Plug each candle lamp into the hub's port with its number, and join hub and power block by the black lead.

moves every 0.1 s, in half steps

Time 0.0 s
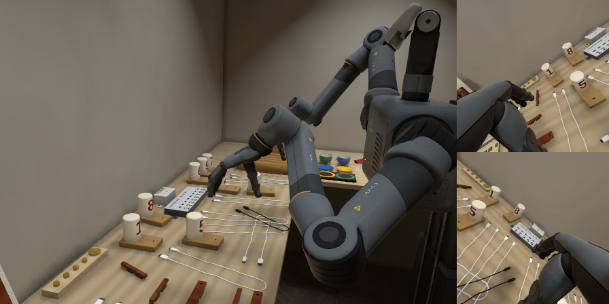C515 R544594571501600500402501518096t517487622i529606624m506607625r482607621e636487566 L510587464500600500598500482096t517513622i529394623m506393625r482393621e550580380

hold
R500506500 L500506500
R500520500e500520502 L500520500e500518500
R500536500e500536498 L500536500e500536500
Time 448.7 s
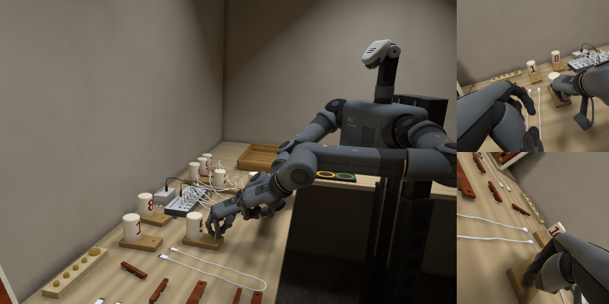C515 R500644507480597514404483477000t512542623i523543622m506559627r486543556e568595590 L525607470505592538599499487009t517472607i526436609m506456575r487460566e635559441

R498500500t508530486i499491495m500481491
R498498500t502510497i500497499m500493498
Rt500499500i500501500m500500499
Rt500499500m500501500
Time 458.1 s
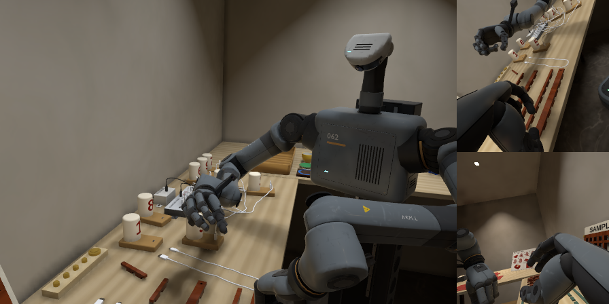C515 R497591425541537417438444445034t517521623i526572625m506572625r487540567e512602564 L528616381500600500559500419011t517473607i526434609m506456575r487460566e621569392

R500498502 B500500434
L498500500 B500500429
R498500502 B500500424
B500500421
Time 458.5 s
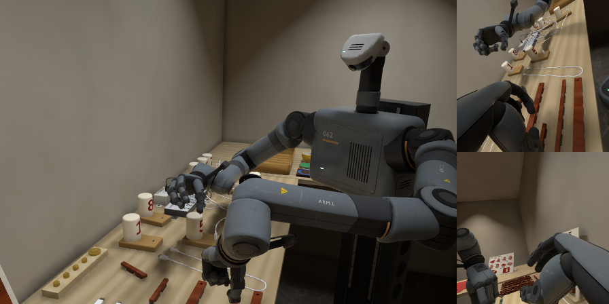C515 R481591452523537410428444459034t517521623i526572625m506572625r487540567e525602585 L502616402500600500541500409011t517473607i526434609m506456575r487460566e596569394

B500500418
B500500417
B500500417
B500500419
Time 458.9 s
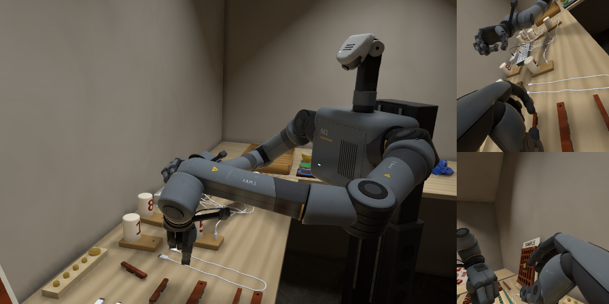C515 R471591488500537407420444478034t517521623i526572625m506572625r487540567e545602606 L478616434500600500518500402011t517473607i526434609m506456575r487460566e567569403

B500500421
B500500424
B500500429
B500500435
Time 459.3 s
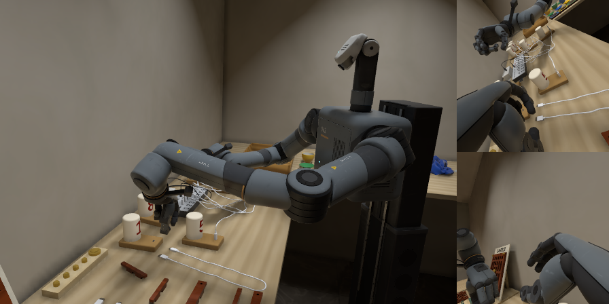C515 R468591521479537409417444496034t517521623i526572625m506572625r487540567e568602620 L464616468500600500495500400011t517473607i526434609m506456575r487460566e543569417

B500500441
B500500449
B500500457
R499498496 L502500498 B500500465
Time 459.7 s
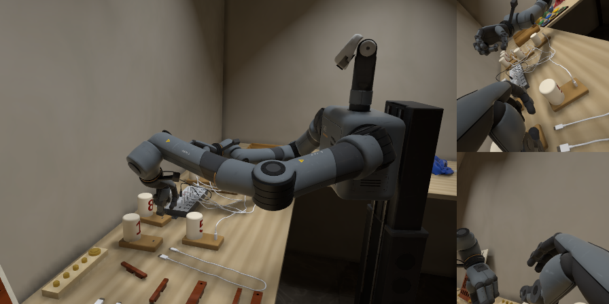C515 R472591545465537414418444510034t517521623i526572625m506572625r487540567e585602626 L459616493500600499479500402011t517473607i526434609m506456575r487460566e529569430

L501500496 B500500473
B500500483
R499500496 L499500496 B500500492
hold
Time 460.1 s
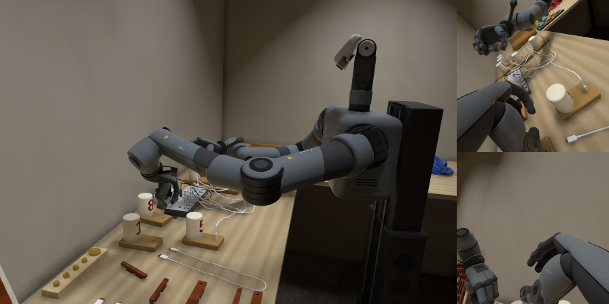C515 R474591553460537416419444514034t517521623i526572625m506572625r487540567e591602627 L458616501500600499473500404011t517473607i526434609m506456575r487460566e524569435

hold
hold
hold
hold
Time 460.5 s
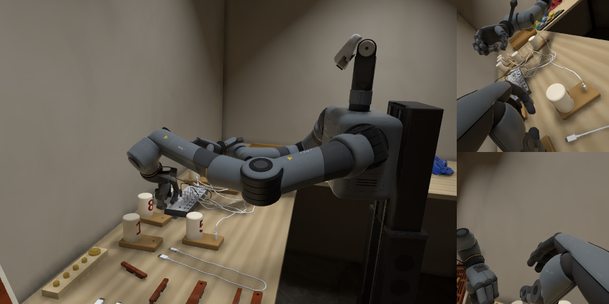C515 R473591553460537416419444514034t517521623i526572625m506572625r487540567e591602627 L458616501500600500474500404011t517473607i526434609m506456575r487460566e524569435

L500524500
L500550498
L501570496
L501576496
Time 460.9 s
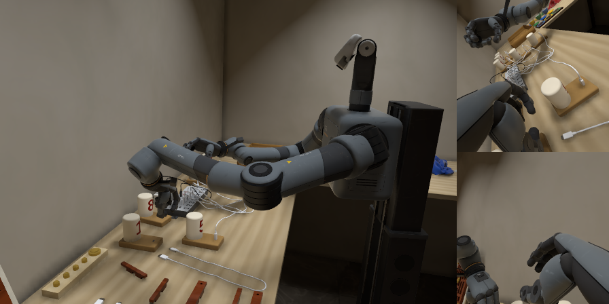C515 R473591553460537416418444514034t517521623i526572625m506572625r487540567e591602627 L458625501500600500474500404011t517473607i526434609m506456575r487460566e525573436

L500576498
L500570498500498502500
L502562500
L502550500
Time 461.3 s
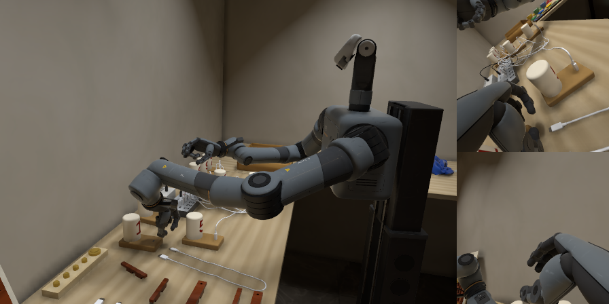C515 R473591553460537416418444514034t517521623i526572625m506572625r487540567e591602627 L458640500500600500474500403011t517473607i526434609m506456575r487460566e526580438

L500530500
hold
L500500500
hold
hold
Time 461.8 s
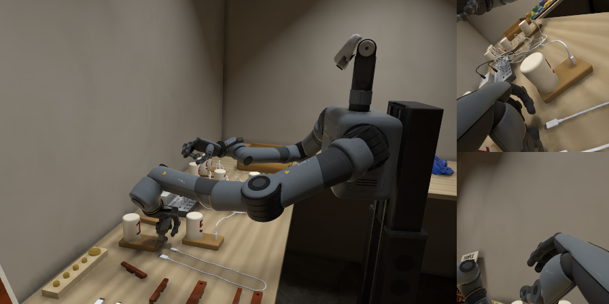C515 R473591553460537416418444514034t517521623i526572625m506572625r487540567e591602627 L458644500500600500474500403011t517473607i526434609m506456575r487460566e526582440

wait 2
L500498498
Le498492498
hold
L500500500
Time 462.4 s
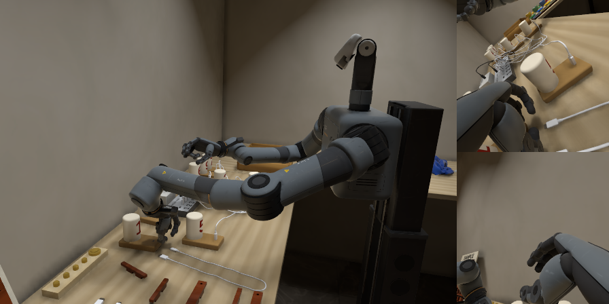C515 R473591553460537416419444514034t517521623i526572625m506572625r487540567e591602627 L457644500500600500474500403011t517473607i526434609m506456575r487460566e526580439

hold
L504510499
L510524498
L513534495
